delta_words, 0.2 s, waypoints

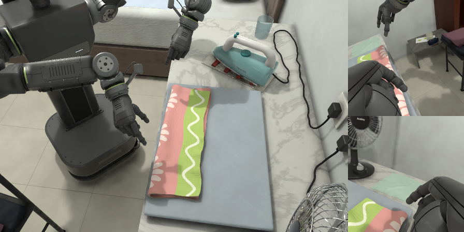R -82 629 435, 53 84 -13, -2 -14 -99, 48, tips 12 -2 104, 13 80 106, 5 36 62, -8 34 55, -18 33 49. L -19 632 752, -40 91 7, 16 0 99, 35, tips 12 -6 105, 13 -72 106, 5 -36 62, -8 -34 56, -18 -33 50. Camera 1555, 0 79 61, 100 0 0

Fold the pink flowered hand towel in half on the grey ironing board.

R right 0 close 1t500500500i500500500m500500500r500500500l500500499 L right 27 down 12 near 13 tipnear 2 tipright 10 close 12t500491500i500510500m500500500l500500499
